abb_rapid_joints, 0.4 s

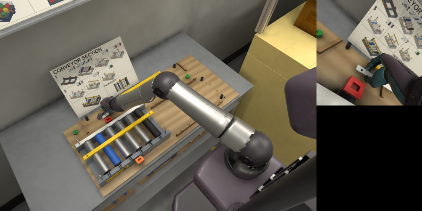R joints -15 80 10 59 90 -14 -89, 729 226 34, 6 1 -100, 99 10 6, 13, tips 15 33 124, 23 60 125, 7 61 125, -10 40 59, -21 40 53. Torso joints 878. Base. Camera 8 420 1130, 44 -33 -83, -61 -79 -1
MoveAbsJ [-14.9,80.0,9.9,58.7,90.5,-14.4,-88.5], vmax, fine, tool0;
g_MoveTo 13.1;
Set_thumb [15.2,32.5,123.9];
Set_index [23.4,60.5,125.2];
Set_middle [6.5,60.8,124.9];
Set_ring [-9.6,40.1,59.2];
Set_little [-21.2,39.9,53.3];
Set_torso [878.1];
Set_base [0.0,0.0,0.0];

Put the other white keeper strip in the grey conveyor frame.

MoveAbsJ [-17.9,77.9,5.1,63.1,83.3,-12.4,-76.1], vmax, fine, tool0;
g_MoveTo 0.2;
Set_thumb [16.2,48.5,118.9];
Set_index [22.0,51.6,122.3];
Set_middle [5.5,53.5,122.5];
Set_ring [-9.6,41.7,56.2];
Set_little [-21.2,41.0,51.6];
Set_base [-0.2,0.2,0.0];
